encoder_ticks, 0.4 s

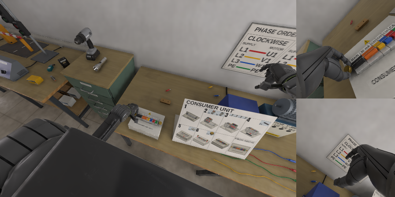R joints 73 69 -71 119 32 -57 64, 583 -275 1192, 46 0 -89, 89 0 46, 42, tips 13 2 104, 13 77 105, 5 37 63, -8 34 56, -18 33 50. L joints -18 18 -6 119 6 -63 16, 392 229 860, 0 0 -100, -100 -1 0, 5, tips 7 -26 105, 20 -50 106, 6 -38 58, -8 -34 53, -18 -34 47. Torso joints 847. Base. Head 22 55. Camera 119 26 1506, 53 22 -82, 37 -93 0
2880,2833,1242,3406,2410,1402,2775,42,13,2,104,13,77,105,5,37,63,-8,34,56,-18,33,50,1846,2254,1983,3407,2116,1329,2228,5,7,-26,105,20,-50,106,6,-38,58,-8,-34,53,-18,-34,47,847,0,0,2048,2298,2674

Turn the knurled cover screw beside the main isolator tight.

2880,2834,1242,3405,2411,1402,2775,42,13,3,105,13,77,105,5,37,63,-8,34,56,-18,33,51,1847,2254,1983,3407,2116,1330,2228,3,-1,-27,105,26,-49,105,6,-38,57,-8,-34,53,-18,-34,47,847,0,0,2048,2298,2674
